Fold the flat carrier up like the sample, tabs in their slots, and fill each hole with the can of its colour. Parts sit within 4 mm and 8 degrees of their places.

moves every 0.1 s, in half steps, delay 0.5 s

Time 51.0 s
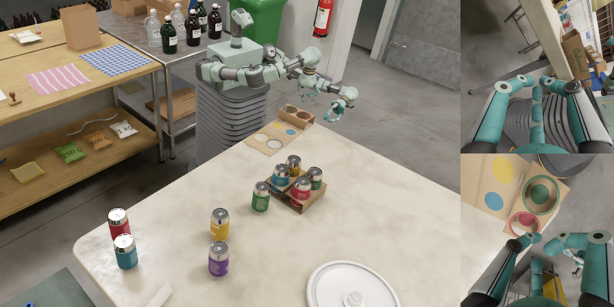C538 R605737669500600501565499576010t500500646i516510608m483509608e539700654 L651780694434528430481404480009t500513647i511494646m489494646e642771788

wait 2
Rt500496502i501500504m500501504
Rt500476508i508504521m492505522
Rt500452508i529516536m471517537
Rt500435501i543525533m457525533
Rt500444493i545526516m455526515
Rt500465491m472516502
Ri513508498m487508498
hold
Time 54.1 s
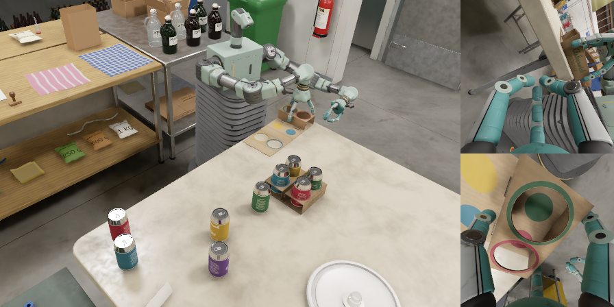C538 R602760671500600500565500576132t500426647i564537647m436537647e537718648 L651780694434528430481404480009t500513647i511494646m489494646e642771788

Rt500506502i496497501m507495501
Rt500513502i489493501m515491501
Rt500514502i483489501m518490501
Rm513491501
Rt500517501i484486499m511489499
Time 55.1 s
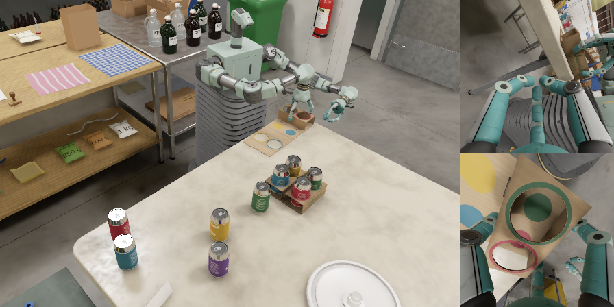C538 R602760671500600500565500576107t500429647i548532648m452531648e537718648 L650780694434528430481404480009t500513647i511494646m489494646e642771788

R497458502
R494424502497496499500i491483499m507488500
R488398501497486499500
R480400499500468500500m506488500
R467428498500446500500
R459460496500428500500i492483499m505488500
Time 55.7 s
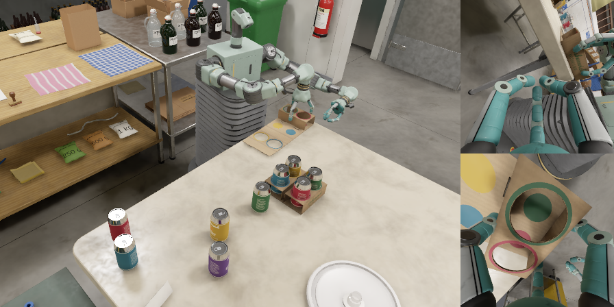C538 R602759671500600500565500576107t500429646i547532647m452531647e537718648 L651780694434528430481404480009t500513647i511494646m489494646e642771788

R452476494500416500500
R451482488500412500500t501518502i492482499m504489500
R449486482500410500500
R448492473500410500500
R447496468501412502500t501518502i492483499m503488500e452490472
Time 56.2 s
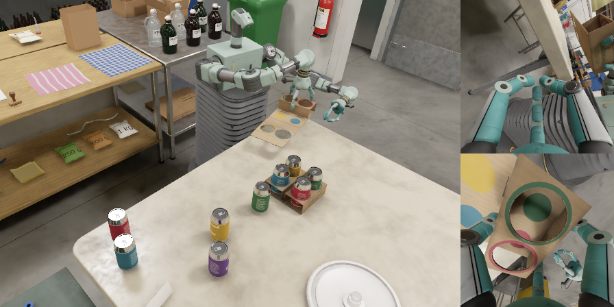C538 R599741671500600500547500588107t500429646i547531647m452531647e535703649 L650780695434527430481404480009t500513647i511494646m489494646e642771788

R450498462501412502500e450492473
R453498455498410501500e452492475
R457496447500410500500
R459496443500410500500t501518502i492484499m502487499
R465498437500410500500
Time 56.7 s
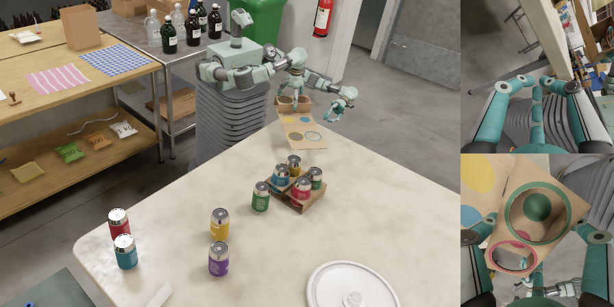C538 R588738667501600500482500598107t500429646i548530647m452531647e525697644 L650780694434527430481404480009t500513647i511494646m489494646e642771788

R470498434500410500500
R477496431499410498500
R485496428499410498500
R491498426499410498500t501519502m502488500
R496500423500410500500t501519502
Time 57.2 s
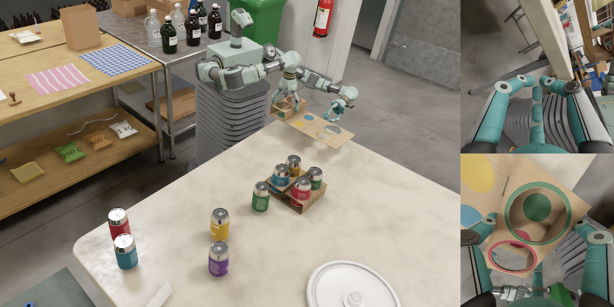C538 R579738656500600501424500565107t500428646i547530647m451530647e514695638 L650780694434528430481404480009t500513647i511494646m489494646e642770788

R503504426500410500500t501519502
R511510427499410498500t501519503
R519514432499412498500t501519503i492484499
R521518435499416498500t501519503
R517534447500430500500t501519503
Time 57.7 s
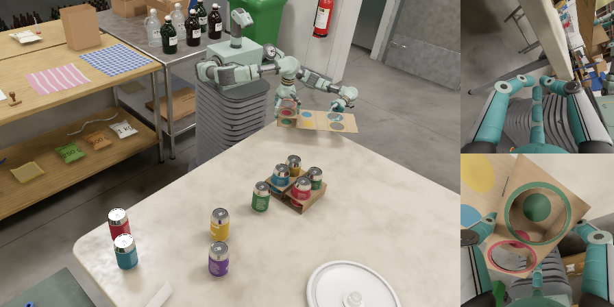C538 R576739638500600501400500496107t500428646i547530647m451529647e506691636 L650780694434528430481404480009t500513647i511494646m489494646e642770788

R511566463499450498500t501519503
R504584481497472499500t501519502
R499578491499488498500t501519502
R496556498t501519503
R497538502t501519503e506536491
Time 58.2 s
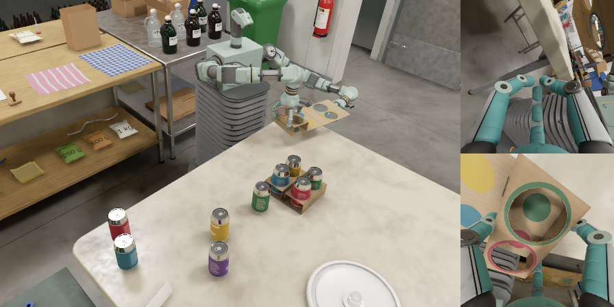C538 R580742623500600501422500437107t500428646i547530647m451529647e511691638 L651780694434528430481404480009t500513647i511494646m489494646e642770788

R498526504t501519503
Rt501519503
R496502501500498500500t501519502
Rt501519502
R496498501t501519502
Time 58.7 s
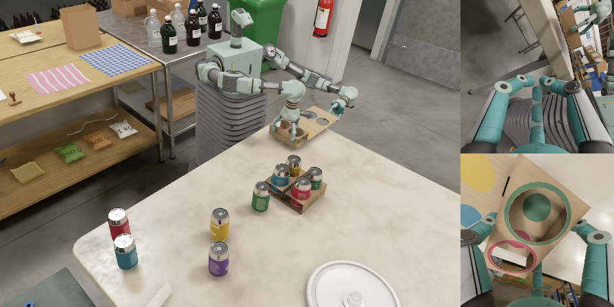C538 R581758620500600500431500428107t500428646i547530647m451529647e511701635 L650780694434528430481404480009t500513647i511494646m489494646e642770788

Rt501519503
Rt501510502i495494500m502495500
Rt500499500i500499500m501500500
Rt500499500i502500500m499501500
Rt500497500i503500500m497501500
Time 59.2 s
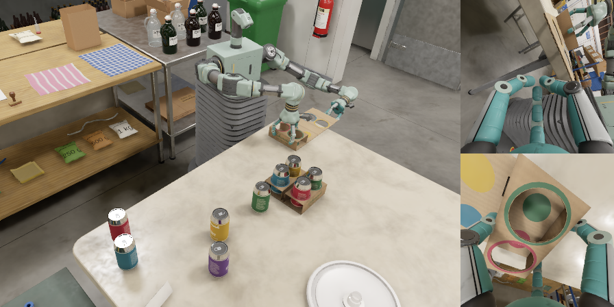C538 R581760620500600500432500427107t500428646i547530647m451529647e511702634 L650780694434528430481404480009t500513647i511494646m489494646e642771788

Rt500497500i504501500m496501500
Rt500496500i512505500m489504500
Rt500490499i521509499m483508499
Rt500494500i519508499m483509499
Rt500498501
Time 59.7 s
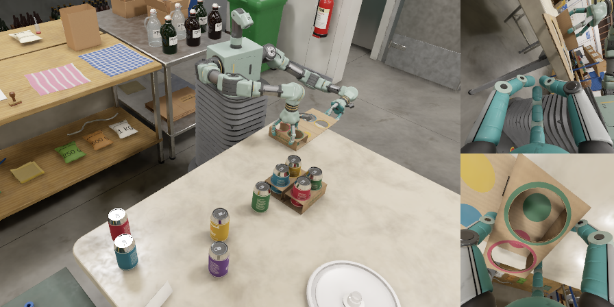C538 R581760620500600500432500427112t500425645i548532647m450531647e511702634 L651780694434528430481404480009t500513647i511494646m489494646e642771788

Rt500502502i504501500
hold
hold
R498484501
R498462501
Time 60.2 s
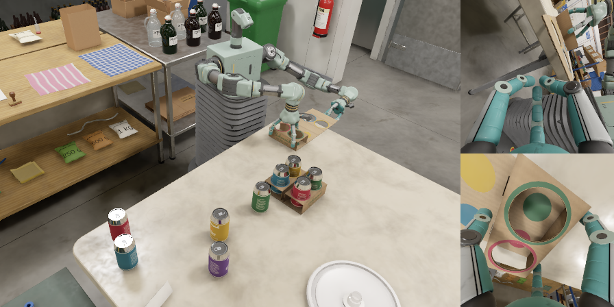C538 R581760620500600500432500427142t500416645i570541646m430541646e511702634 L650780694434528430481404480009t500513647i511494646m489494646e642771788

R498432501
R497410502
R507406514502506492500
R526420535507516481500
R550448563511526466500
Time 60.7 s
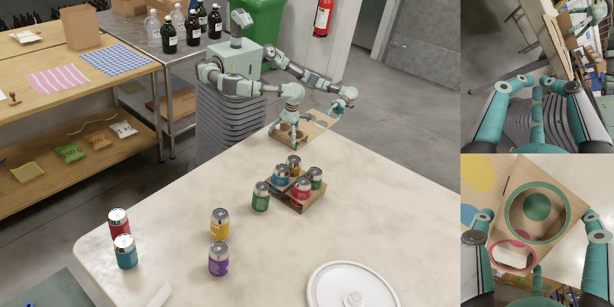C538 R581759620500600500431500427142t500418647i571541647m429541646e511702634 L650780694434528430481404480009t500513647i511494646m489494646e642771788

R571474583514534457500
R582496596518538449500
R587510603523540445500e494590470
R587522603528540445500
R586534601531538445500
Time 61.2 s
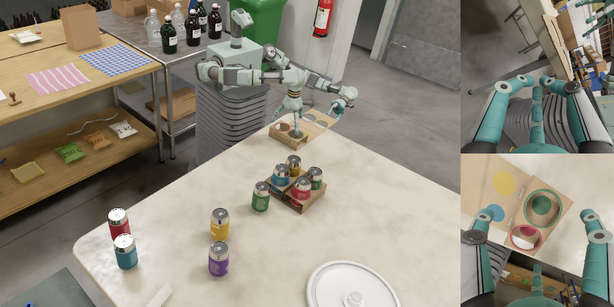C538 R584741624507600502428506431142t500418647i571541647m429541646e512693638 L650780695434527430481404480009t500513647i511494646m489494646e642771788

R581542595533534449500
R575548589533530453500
R562546574529524461500
R545538556521518471500
R528524534514512481500
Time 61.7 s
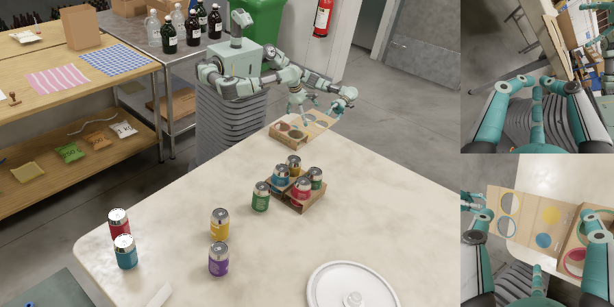C538 R604742645545589510421544457142t500418647i571541647m429541646e510706633 L650780694434528430481404480009t500513647i511494646m489494646e642771788

hold
R502502506
hold
hold
Rt500506503i497498501m503498502
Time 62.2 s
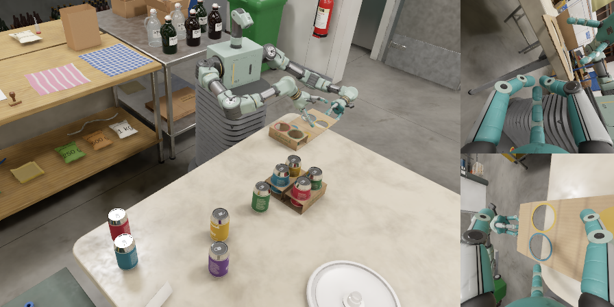C538 R619751662571569515433572484142t500418647i571541647m429541646e513730632 L651780694434528430481404480009t500513647i511494646m489494646e642771788

Rt500534510i485493506m516490507
Rt500566508i466483510m536479510
Rt500588491i455478508m545474508
Rt500581474i459480504m540476503
hold
hold
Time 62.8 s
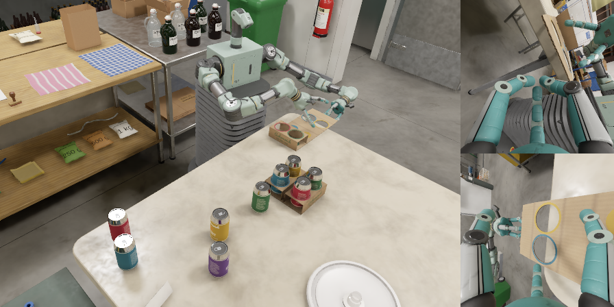C538 R621752663573567515434574487135t500428651i567539648m433539649e514733633 L650780694434528430481404480009t500513647i511494646m489494646e642771788

Rt500505496i494497499m506497498
Rt500492506i491493492m509496492
Rt500481512i495493475m505498476
Rt500476513i498495459m499501460
Rt500477510i505500463m493504465
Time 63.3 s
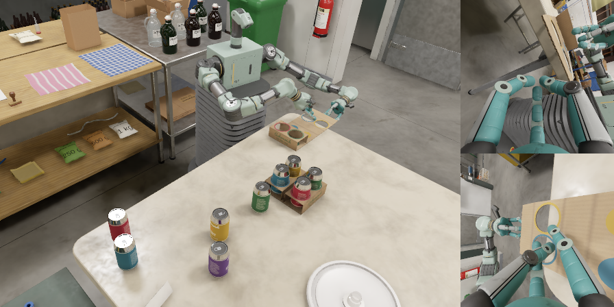C538 R621752663573567515434574487034t500531632i518516657m481510656e514733633 L650780694434528430481404480009t500513647i511494646m489494646e642771788

Rt500481509i505504474
Rt500488505i502503489m498504488
Rt500496501i504503497m498502494
Ri502501498
R497508502
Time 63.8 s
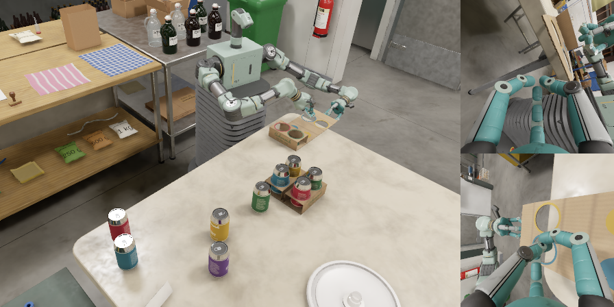C538 R621752663573567515434574487014t500514641i514506622m486506621e514733633 L650780694434528430481404480009t500513647i511494646m489494646e642771788

R498528504
R497548507
R497558507500502500500
R499554506
R498546504
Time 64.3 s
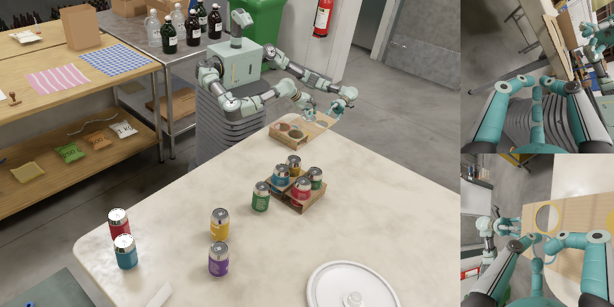C538 R621752663573567515434574487009t500501647i516509609m484509608e514733633 L650780694434528430481404480009t500513647i511494646m489494646e642771788

R494536502
R488528501
R484524498
R483524500
R486524497t500503498
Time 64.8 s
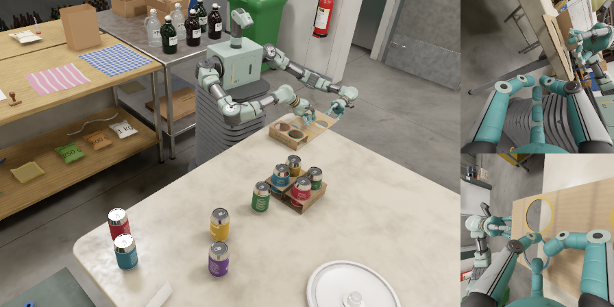C538 R621763664573567515434574487009t500501647i516509608m484509608e513740633 L650780694434528430481404480009t500513647i511494646m489494646e642771788

hold
R496518501
Ri500501500m500501501
Rt500510495
hold
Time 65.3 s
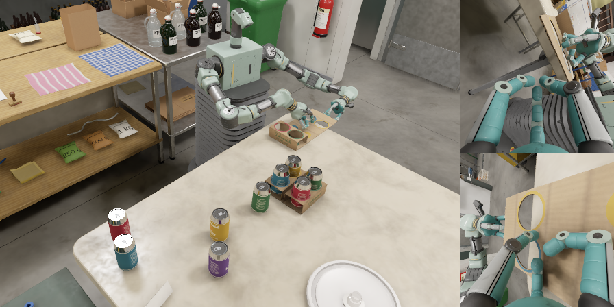C538 R618768664574566514436575487014t500493650i516509608m484509608e510745633 L650780695434528430481404480009t500513647i511494646m489494646e642771788

Rt500511494
Rt500512494m500502501 L496496498
Rt500513493i500502501 L483494485498500501500
R496518501t500514493 L467490469495502503500
Rt500515492 L454486457493502504500
Rt500516491 L451480453493502504500
Rt500517491 L465468466
Rt500518490i501501501m499502502 L480456482500500500500
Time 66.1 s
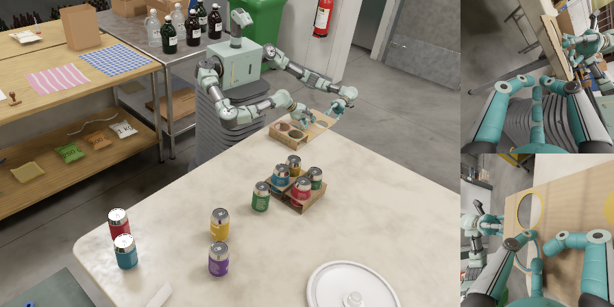C538 R618768664574566514436575487014t500492650i516509608m484509608e510745633 L650780694434527430481404480009t500513647i511494646m489494646e642771787

Rt500519490i501501501 L494448494506500494500
Rt500520489 L496444498510500490500t500503501
Rt500520488 L494442494513500487500t500504501
Rt500521487i500499500m500499500 L489444491514500485500t500506502
Rt500522487m500499499 L483446485516500484500
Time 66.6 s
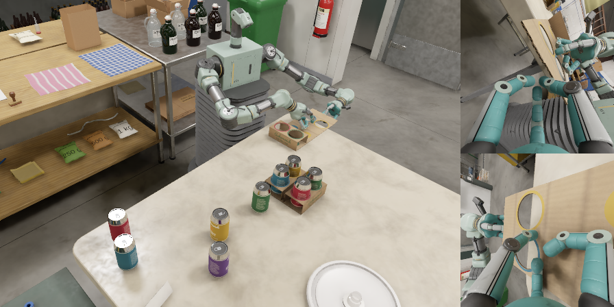C538 R619768664574566514436575487013t500493649i516510608m484510608e510745633 L642776686433523430484403484008t500511646i511494646m489494646e640774783

Rt500522486 L475452478516500484500t500508503
Rt500523486 L469458472518500483500t500508503
Rt500524485 L466468468519500482500t500509503e511470456
Rt500524484 L461478464520500479500t500510504
Rt500522485 L460490462520500479500t500510504
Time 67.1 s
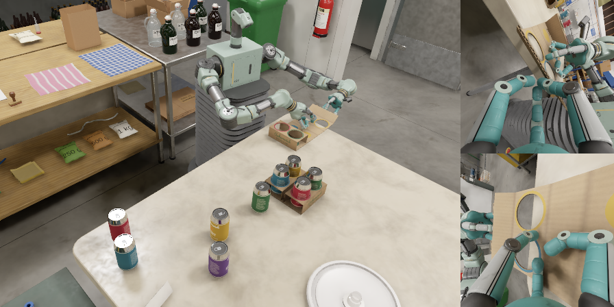C538 R619767664575565514437576487014t500495649i517510609m483510609e510745633 L641764685435536433475407475007t500509645i511494646m489494646e645766782

L459502460518500480500
L463512463519500482500
L466522468518500483500
Rt500521485 L472526473515500487500t500504502
L479528480510500490500t500497500
